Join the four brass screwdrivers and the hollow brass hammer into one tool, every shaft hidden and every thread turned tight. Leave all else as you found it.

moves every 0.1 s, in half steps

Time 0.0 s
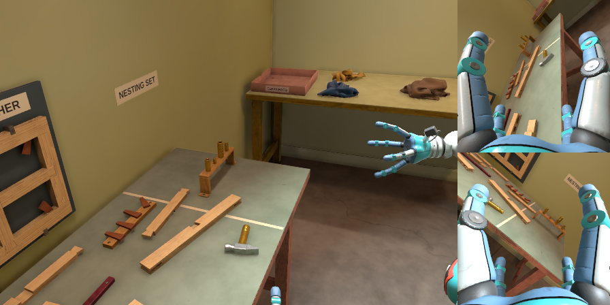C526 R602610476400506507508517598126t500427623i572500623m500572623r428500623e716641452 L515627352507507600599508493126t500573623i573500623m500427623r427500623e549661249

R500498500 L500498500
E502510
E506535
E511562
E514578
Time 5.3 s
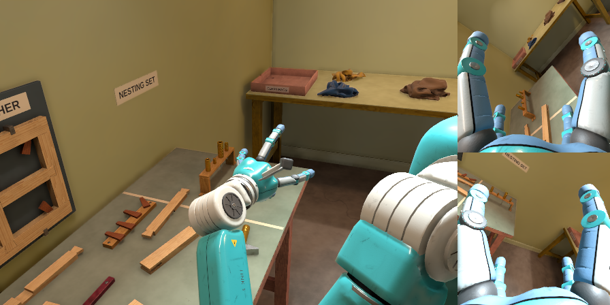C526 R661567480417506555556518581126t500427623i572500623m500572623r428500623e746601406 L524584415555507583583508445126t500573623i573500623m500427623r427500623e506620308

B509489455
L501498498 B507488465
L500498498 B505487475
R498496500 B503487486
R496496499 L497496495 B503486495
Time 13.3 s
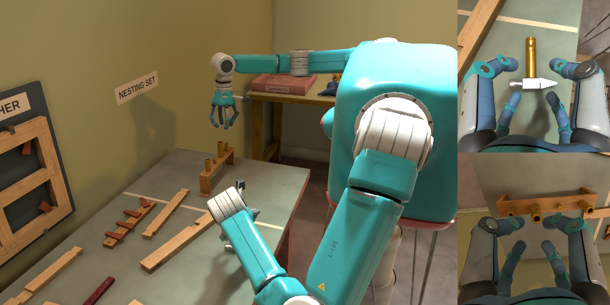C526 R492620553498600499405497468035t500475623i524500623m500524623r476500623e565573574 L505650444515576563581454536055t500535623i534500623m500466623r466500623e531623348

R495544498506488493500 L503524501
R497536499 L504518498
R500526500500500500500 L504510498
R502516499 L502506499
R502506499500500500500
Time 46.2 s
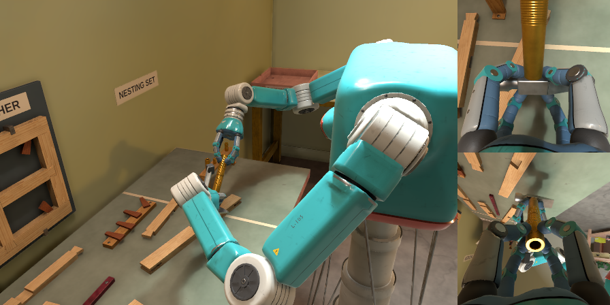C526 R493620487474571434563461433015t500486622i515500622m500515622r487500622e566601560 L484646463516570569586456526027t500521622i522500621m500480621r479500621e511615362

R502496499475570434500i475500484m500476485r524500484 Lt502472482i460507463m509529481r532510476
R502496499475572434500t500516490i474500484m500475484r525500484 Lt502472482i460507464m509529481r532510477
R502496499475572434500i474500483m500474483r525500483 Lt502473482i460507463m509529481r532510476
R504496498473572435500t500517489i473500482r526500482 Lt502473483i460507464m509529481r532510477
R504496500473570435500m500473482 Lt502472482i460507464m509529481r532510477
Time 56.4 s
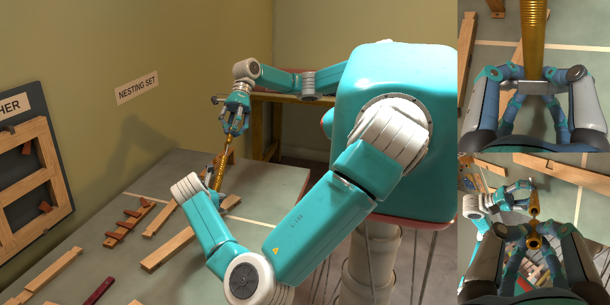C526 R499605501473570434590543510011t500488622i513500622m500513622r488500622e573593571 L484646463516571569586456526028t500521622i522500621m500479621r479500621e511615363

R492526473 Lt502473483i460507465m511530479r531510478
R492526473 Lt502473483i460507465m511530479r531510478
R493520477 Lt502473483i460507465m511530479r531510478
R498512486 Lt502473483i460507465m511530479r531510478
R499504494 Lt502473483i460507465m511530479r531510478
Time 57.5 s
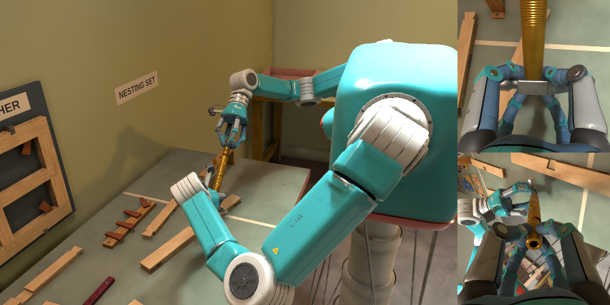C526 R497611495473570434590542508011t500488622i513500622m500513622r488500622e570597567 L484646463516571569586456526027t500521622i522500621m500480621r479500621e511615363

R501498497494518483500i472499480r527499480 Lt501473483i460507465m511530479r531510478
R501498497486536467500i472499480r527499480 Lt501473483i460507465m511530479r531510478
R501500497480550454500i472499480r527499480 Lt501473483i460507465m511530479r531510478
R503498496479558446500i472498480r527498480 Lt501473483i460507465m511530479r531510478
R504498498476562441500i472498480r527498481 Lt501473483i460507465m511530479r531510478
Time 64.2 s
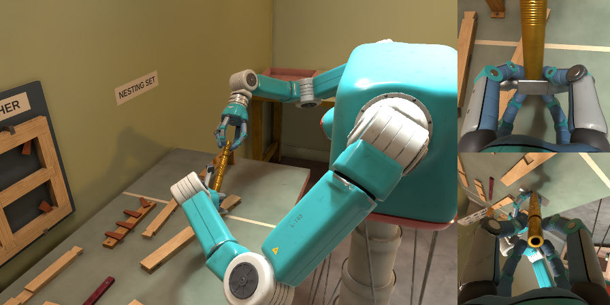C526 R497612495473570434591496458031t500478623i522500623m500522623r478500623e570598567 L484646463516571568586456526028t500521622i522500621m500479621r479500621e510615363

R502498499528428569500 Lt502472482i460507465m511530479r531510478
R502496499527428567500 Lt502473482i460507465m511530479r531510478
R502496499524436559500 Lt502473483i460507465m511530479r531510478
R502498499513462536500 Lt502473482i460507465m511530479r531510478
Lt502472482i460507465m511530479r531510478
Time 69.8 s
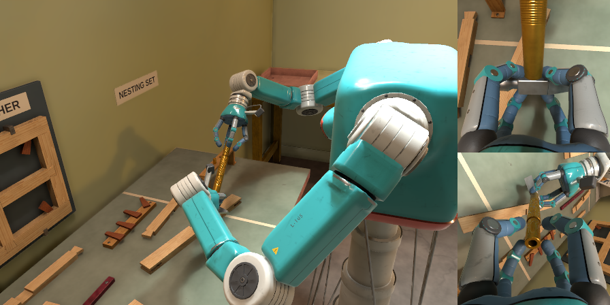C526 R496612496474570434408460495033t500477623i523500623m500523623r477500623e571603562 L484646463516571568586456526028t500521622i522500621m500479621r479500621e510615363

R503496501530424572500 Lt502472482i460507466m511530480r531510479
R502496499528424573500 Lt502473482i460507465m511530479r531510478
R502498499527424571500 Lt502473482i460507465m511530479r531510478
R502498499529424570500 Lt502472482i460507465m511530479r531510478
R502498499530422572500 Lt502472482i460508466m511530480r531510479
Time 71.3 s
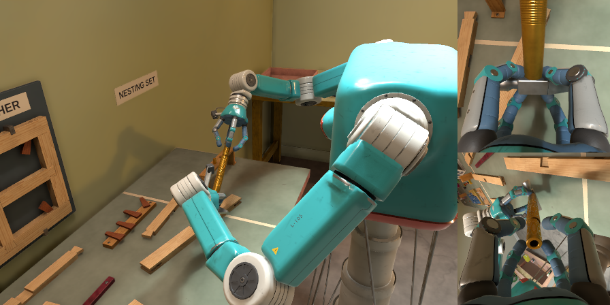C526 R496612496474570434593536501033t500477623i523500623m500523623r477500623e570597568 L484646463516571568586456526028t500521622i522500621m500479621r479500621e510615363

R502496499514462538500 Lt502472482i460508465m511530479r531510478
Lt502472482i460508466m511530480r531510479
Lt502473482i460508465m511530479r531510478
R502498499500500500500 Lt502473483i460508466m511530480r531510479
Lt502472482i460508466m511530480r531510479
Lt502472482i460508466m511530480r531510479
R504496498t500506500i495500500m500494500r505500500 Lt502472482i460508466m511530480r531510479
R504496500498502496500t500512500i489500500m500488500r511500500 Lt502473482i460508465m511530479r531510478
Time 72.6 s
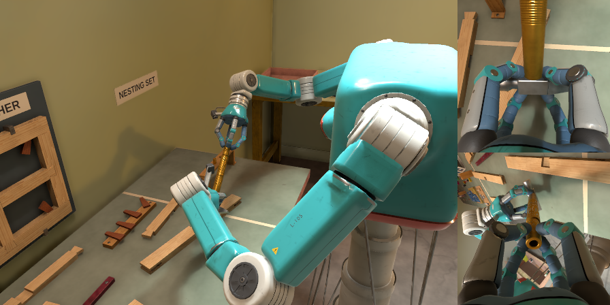C526 R497612496473570434596527490012t500487622i513500622m500513622r487500622e571597568 L484646463516571568586456526028t500521622i522500621m500479621r479500621e510615363

R502498499475570434500r527500481 Lt502473482i460508465m511530479r531510478
R502496499473570433500 Lt502472482i460508466m511530480r531510479
R502496499472572431500 Lt502472482i460508466m511530480r531510479
R502496499474572431500 Lt502473483i460508466m511530480r531510479
R502498499474572432500 Lt502473483i460508466m511530480r531510479
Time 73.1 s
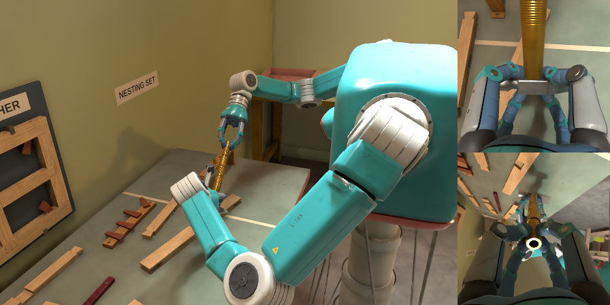C526 R496612496473570434571467437011t500488622i513500621m500513622r487500622e570598566 L484646463516571568586456526028t500521622i522500621m500479621r479500621e510615363

R502498499473572433500 Lt502472482i460508466m511530480r531510479
R504496500473572433500 Lt502472482i460508466m511530480r531510479
R503496501474570432500 Lt502472482i460508466m511530480r531510479
R502496499475570434500 Lt502473483i460508466m511530480r531510479
R502496499474572432500e501514488 Lt502473482i460508465m511530480r531510478
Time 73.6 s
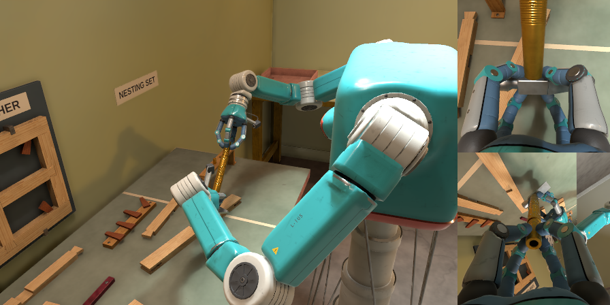C526 R496612496473570434478429433011t500488622i513500621m500513622r487500622e570600565 L484646463516571568586456526028t500521622i522500621m500479621r479500621e510615363

R502496499473572433500 Lt502472482i460508466m511530480r531510479
R502498499473572433500 Lt502472482i460508466m511530480r531510479
R502498499474572432500 Lt502473483i460508466m511530480r531510479
R502496499474572432500 Lt502473482i460508465m510530480r531510478
R502496499473572433500 Lt502472482i460508466m511530480r531510479
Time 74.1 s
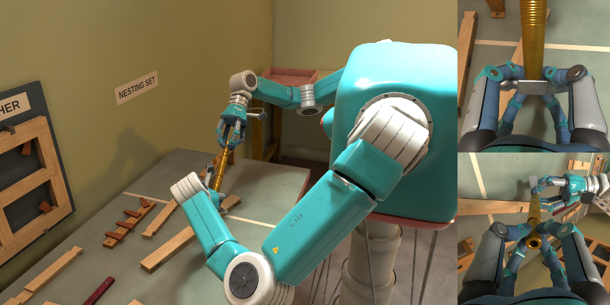C526 R496613496473570434410457490011t500488622i512500621m500513622r487500622e570603562 L484646463516571568586456526028t500521622i522500621m500479621r479500621e511615363

R503496501473572433500 Lt502472482i460508466m511530480r531510479
R503496501474572432500 Lt502473482i460508465m510530480r531510478
R502496499474572432500 Lt502473482i460508465m510530480r531510478
R504496498473572433500 Lt502473482i460508465m510530480r531510478
R504498498473570433500 Lt502472482i460508466m510530480r531510479
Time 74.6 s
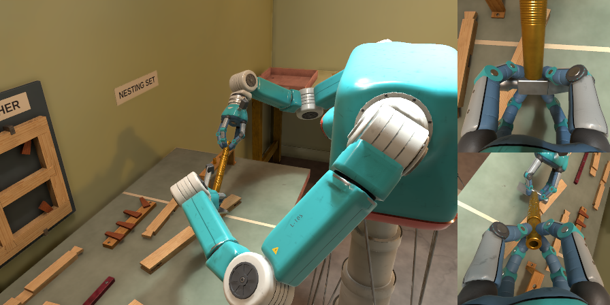C526 R497612496473570434420522556011t500488622i512500621m500513622r487500622e571606560 L484646463516571568586456526028t500521622i522500621m500479621r479500621e511615363

R502496499473570433500 Lt502472482i460508466m510530480r531510479
R502496499474572432500 Lt502472482i460508466m510530480r531510479
R502498499474572432500 Lt502473482i460508466m510530480r531510478
R502496499477562442500 Lt502473482i460508465m510530480r531510478
R503496501486536467500 Lt502472482i460508466m510530480r531510479
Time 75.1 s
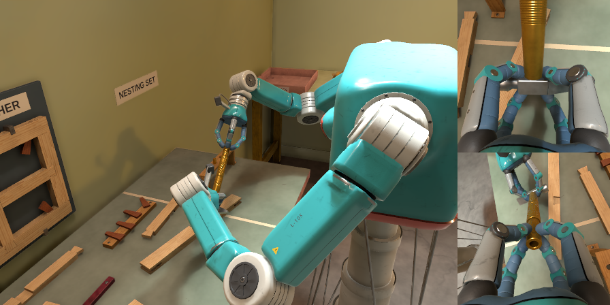C526 R496613496473570434493567574011t500488622i512500621m500513622r487500622e570609556 L484646463516571568586456526028t500521622i522500621m500479621r479500621e511615363

Lt502472482i460508466m510530480r531510479
R502496499 Lt502473482i460508465m510530480r531510478
Lt502473482i460508465m510530480r531510478
Rt500513492i482499489m500481489r519499489 Lt502472482i460508466m510530480r531510479
R502496499502496504500t500503498i495500498m500495498r505500498 Lt502472482i460508466m510530480r531510479
R503496501504490509500t500499500i501500500m500501500r499500500 Lt502472482i460508466m510530480r531510479
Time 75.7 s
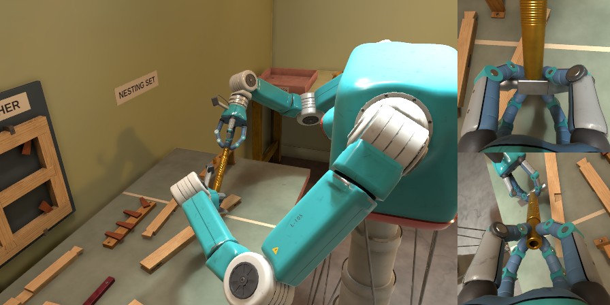C526 R496612496473570434500569572012t500488622i513500621m500513622r487500622e570609556 L484646463516571568586456526028t500521622i522500621m500479621r479500621e511615363

R504498498509478523500t500498500i502500500m500502500r498500500 Lt502473482i461508466m510530480r531510478
R504498498515462535500t500497500i503500500m500503500r497500500 Lt502473482i460508465m510530480r531510478
R503498501522444551500t500495500i505500500m500505500r495500500 Lt502472482i461508466m510530480r531510478
R502496499527430567500t500493500i507500500m500507500r494500500 Lt502472481i460508465m510529480r531510478
R502496499527424571500t500495501i506500501 Lt502472482i460508466m510529480r531510479
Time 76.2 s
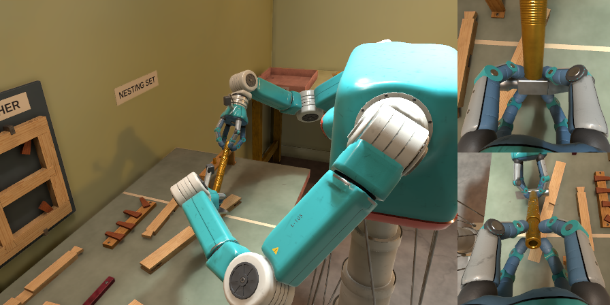C526 R496612496473570434445545570024t500481622i518500622m500519623r481500622e570607559 L484646463516571568586456526028t500521622i522500621m500479621r479500621e511615363

R502498499528422573500t500497501r496500501 Lt502473482i461508465m510530480r531510478
R502498499528422573500 Lt502473482i461508465m510529480r531510478
R502496499528422573500t500499500 Lt502472482i461508466m510529480r531510478
R502496499528424573500 Lt502472481i461508465m510529480r531510478
R504498498528424573500 Lt502472482i461508466m510529480r531510478
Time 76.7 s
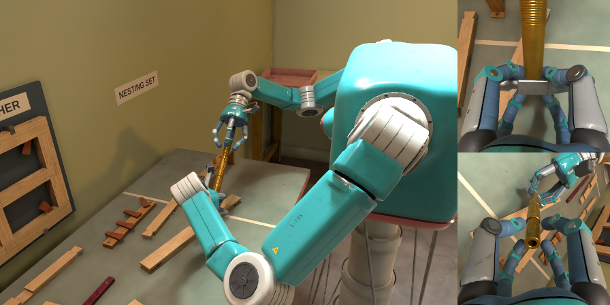C526 R496612496473570434404483520031t500478623i522500623m500523623r478500623e571604562 L484646463516571568586456526028t500521622i522500621m500479621r479500621e511615363

R504498498530424572500 Lt502473482i461508465m510529480r531510478
R503496501530424572500 Lt502473482i461508465m510529480r531510478
R503496501527424571500 Lt502472482i461508466m510529480r531510478
R502498499528422573500 Lt502472481i461508465m510529480r531510478
R502498499530422572500 Lt502472482i461508466m510529480r531510478
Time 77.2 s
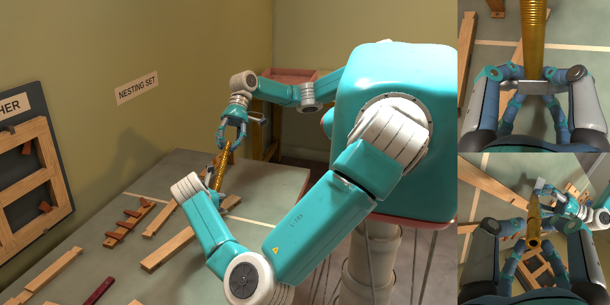C526 R497613496473570434457430443032t500477623i522500623m500523623r478500623e571601564 L484646463516571568586456526028t500521622i522500621m500479621r479500621e510615363

R502496499530424572500 Lt502473482i461508466m510529480r531510478
R502496499528424573500 Lt502473482i461508466m510529480r531510478
R504496498528424573500 Lt502472482i461508466m510529481r531510479
R502498499530422572500 Lt502472481i461508465m510529480r531510478
R502498499530422572500 Lt502472482i461508466m510529480r531510478
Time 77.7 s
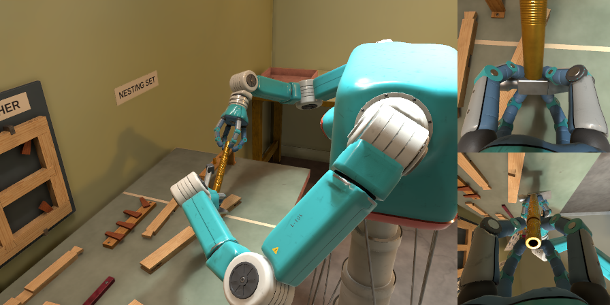C526 R497612496473570434552453429032t500477623i522500623m500523623r478500623e570599566 L484646463516571568586456526028t500521622i522500621m500479621r479500621e511615363

R502498499528424573500 Lt502473482i461508466m510529480r531510478
R503496501528424573500 Lt502472482i461508466m510529480r531510478
R503496501528422573500 Lt502472482i461508466m510529481r531510479
R502496499528422573500 Lt502472482i461508466m510529481r531510479
R502498499528424573500 Lt502472482i461508466m510529480r531510478
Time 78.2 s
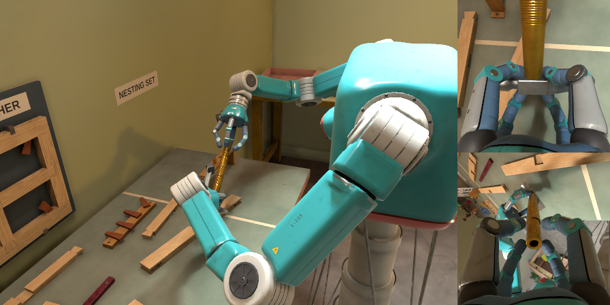C526 R496612496474570434596522484032t500477623i522500623m500523623r478500623e570597567 L484646463516571568586456526028t500521622i522500621m500479621r479500621e511615363

R502498499526434563500 Lt502472482i461508466m510529480r531510478
R504496498515462537500 Lt502472482i461508466m510529480r531510478
R502496499505488511500 Lt502472482i461508466m510529481r531510479
Lt502472482i461508466m510529481r531510479
Lt502472482i461508466m510529480r531510478
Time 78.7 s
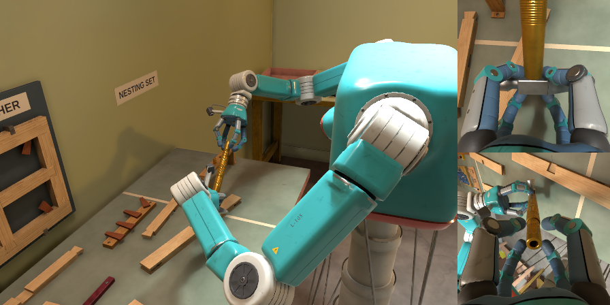C526 R496612496473570434585549518032t500477623i522500623m500523623r478500623e570596568 L484646463516571568586456526028t500521622i522500621m500479621r479500621e511615363

Rt500505500i495500500m500495500r506500500 Lt502472482i461508466m510529480r531510478
R504496500499504498500t500510500i491500500m500490500r510500500 Lt502472482i461508466m510529481r531510479
R504496500497506495500t500508497i489500496m500489496r512500495 Lt502472482i461508466m510529481r531510479
R503496501495512489500t500503500i497500500m500497500r504500500 Lt502472482i461508466m510529481r531510479
R502496499491524477500m500499501r499500501 Lt502472482i461508466m510529481r531510479
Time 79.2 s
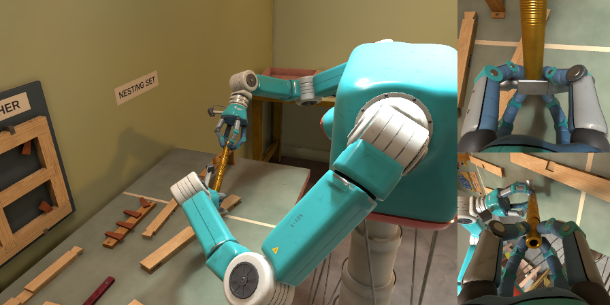C526 R497612496473570434590543509017t500485622i515500622m500515622r485500623e570596568 L484646463516571568586456526028t500521622i522500621m500479621r479500621e510615363

R501496497484546457500t500509496i488500494m500488495r513500494 Lt502472482i461508466m510529481r531510479
R501498497475564439500t500517490i475500484m500475484r526500483 Lt502472482i461508466m510529481r531510479
R502498499473572433500t500521486i471500478m500471478r530500477 Lt502472482i461508466m510529480r531510478
R502498499474574431500i472500479 Lt502472482i461508466m510529481r531510479
R502496499474574431500 Lt502472482i461508466m510529481r531510479
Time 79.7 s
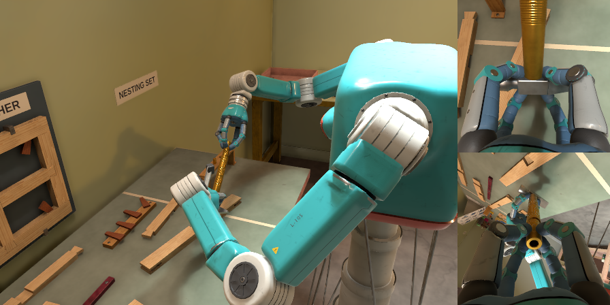C526 R496613496474570434584483449011t500487621i513500621m500512621r488500621e570597567 L484646463516571568586456526028t500521622i522500621m500479621r479500621e510615363

R502496499473576429500i471500479m500472479r529500478 Lt502472482i461508466m510529481r531510479
R502496499472574431500t500520486i471500478m500471478 Lt502472482i461508466m510529481r531510479
R502496499472574431500t500521486i470500478r530500477 Lt502472482i461508466m510529481r531510479
R504498498473574429500i470500477m500470477r530500476 Lt502472482i461508466m510529481r531510479
R502498499473574429500 Lt502472482i461508466m510529481r531510479
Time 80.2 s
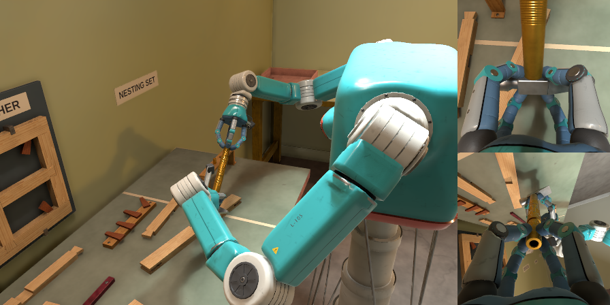C526 R496613496474570434506433426011t500488621i513500621m500512621r488500621e570599566 L484646463516571568586456526028t500521622i522500621m500479621r479500621e511615363

R503496501474576431500t500521485e502514490 Lt502472482i461508466m510529481r531510479
R503496501474570437500 Lt502472482i460508466m510529481r531510479
R502496499480556448500 Lt502472482i461508466m510529481r531510479
R502498499485542459500 Lt502472482i461508466m510529481r531510479
R502496499485536465500 Lt502472482i461508466m510529481r531510479
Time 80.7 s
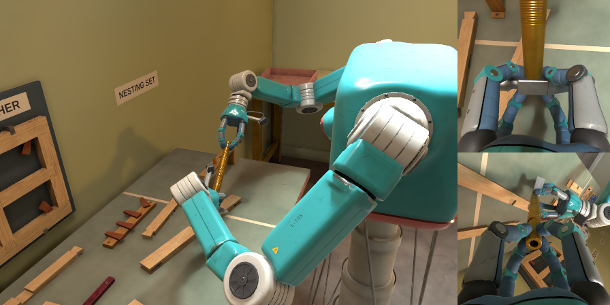C526 R496613496474570434438435456011t500488621i513500621m500512621r488500621e570602563 L484646463516571568586456526028t500521622i522500621m500479621r479500621e511615363

R502496499486536467500 Lt502472482i461508466m510529481r531510479
R504496498486536467500 Lt502472482i461508466m510529481r531510479
R504496498486536467500 Lt502472482i460508466m510529481r531510479
R502496499488536466500 Lt502472482i461508466m510529481r531510479
R503496501488536466500 Lt502472482i461508466m510529481r531510479
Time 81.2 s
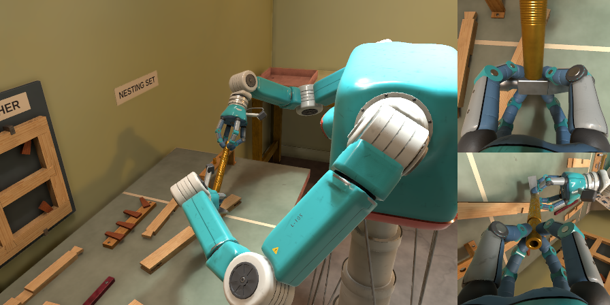C526 R496613496474570434410457490011t500488621i513500621m500512621r488500622e570603562 L484646463516571568586456526028t500521622i522500621m500479621r479500621e511615363

R503496501486536467500 Lt502472482i461508466m510529481r531510479
R502496499486536467500 Lt502472482i461508466m510529481r531510479
R502496499486536467500 Lt502472482i461508466m510529481r531510479
R502498499486538467500 Lt502472482i461508466m510529481r531510479
R503498501488538466500 Lt502472482i461508466m510529481r531510479
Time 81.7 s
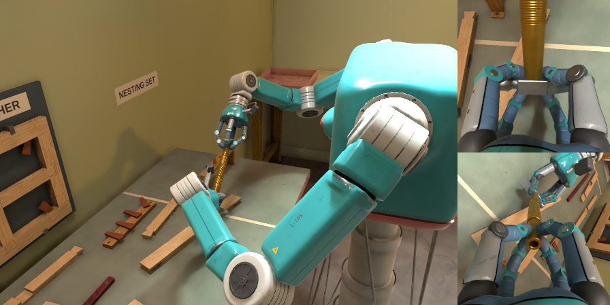C526 R496613496473570434404488527011t500488621i513500621m500512621r488500622e571605561 L484646463516571568586455526028t500521622i522500621m500479621r479500621e510615363

R503496501487536464500 Lt502472482i461508466m510529481r531510479
R502496499485536465500 Lt502472482i461508466m510529481r531510479
R502496499487534468500 Lt502472482i460508466m510529481r531510479
R502496499502496504500 L502496499500500500500t502473482i459507463m510529480r531510479
Lt502473482i459507463m510530480r531510479
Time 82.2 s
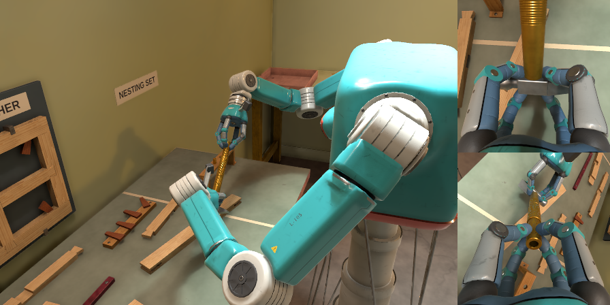C526 R496613496474570434409504541011t500488621i513500621m500512621r488500622e570605560 L484646463518572567586455526028t500520621i521500621m500479621r479500621e510615363

Lt502473482i461508466m510530480r531510478
R502496499499502498500 Lt502473482i461508466m510530480r531510478
Lt502473482i461508466m510530480r531510478
Rt500518488i474500481m500473480r527500480 Lt502473482i461508466m510530480r531510478
R504496500500500500500t500508496i488500494m500488494r513500494 L502494499504498503500t502473482i461508466m510530480r531510478
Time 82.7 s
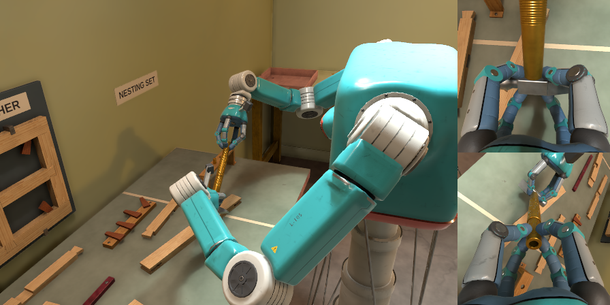C526 R496613496474570434409504541011t500488621i513500621m500513621r488500622e570605560 L484646463517571568586455526028t500520621i521500621m500479621r479500621e510615363

Rt500499500i501500500m500501500r499500500 Lt502473482i461508466m510530480r531510478
R503494501501498502500t500498500i502500500m500502500r498500500 Lt502473482i461508466m510530480r531510478
R504492503503494505500t500497500i503500500m500502500r498500500 Lt502473482i461508466m510530480r531510478
R506484513507482519500t500497500i503500500m500503500r497500500 L502496499500500500500t502473482i461508466m510530480r531510478
R510474522513466532500t500493501i506500501m500507501r493500500 Lt502473482i461508466m510530480r531510478
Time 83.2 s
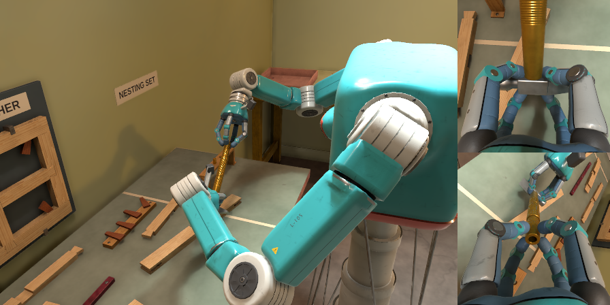C526 R497610498473570434405493531020t500483622i516500622m500516622r483500623e571604562 L484646463516571568586456526028t500521621i521500621m500479621r479500621e510615363

R515466535520450546500i507500501m500507501r491500500 Lt502473482i461508466m510530480r531510478
R516464548527438556500t500495501m500506501 Lt502473482i461508466m510530480r531510478
R510480564534432553500r497500500 Lt502473482i461508466m510530480r531510478
R503500576541432545500 Lt502473482i461508466m510530480r531510478
R497518588547432538500t500499500i501500500 Lt502473482i461508466m510530480r531510478
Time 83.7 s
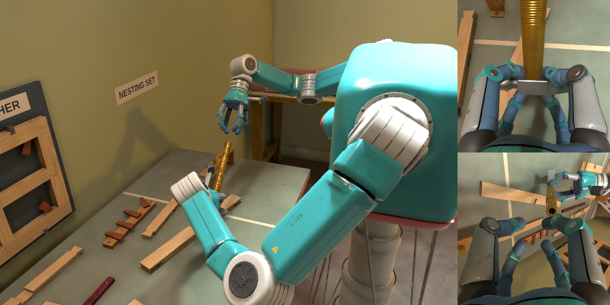C526 R499607515478578442419452466033t500477623i523500623m500523623r476500623e573595570 L484646463516572568586456526028t500521621i521500621m500479621r479500621e510615363

R494530594550432531500 Lt502473482i461508466m510530480r531510478
R492534599550432525500 Lt502473482i461508466m510530480r531510478
R493534596547430520500 Lt502473482i461508466m510530480r531510478
R493534596545426516500 Lt502473482i461508466m510530480r531510478
R493534596544424512500 Lt502473482i461508466m510530480r531510478
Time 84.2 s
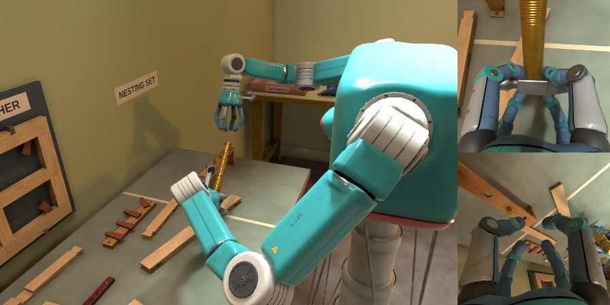C526 R497617542490595471472469409033t500476623i523500623m500523623r476500623e571585575 L484646463516572568586456526028t500521621i521500621m500479621r479500621e510615363

R493534596541422507500 Lt502473482i461508466m510530480r531510478
R492534595540422501500 Lt502473482i461508466m510530480r531510478
R495538582534432497500 Lt502473482i461508466m510530480r531510478
R496542562524446495500 Lt502473482i461508466m510530480r531510478
R498546537514466498500 Lt502473482i461508466m510530480r531510478
